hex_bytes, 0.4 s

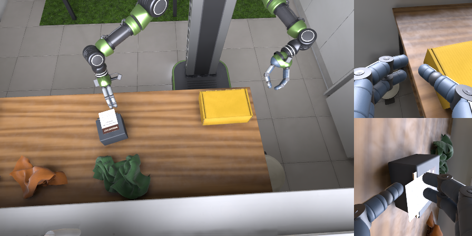R -298 942 485, 29 58 -76, 21 -82 -54, 25, tips 0 -22 145, 12 21 147, -12 20 147. L 452 863 543, -23 53 -82, -96 0 27, 14, tips 0 16 146, 12 -15 147, -12 -15 147. Base. Camera 1040, 1 92 40, 100 -1 0

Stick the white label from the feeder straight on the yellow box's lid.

67478885D7E37DC82BCCD800800800800800800800800800802804800800800800E2D800800800800800800800800800800800800
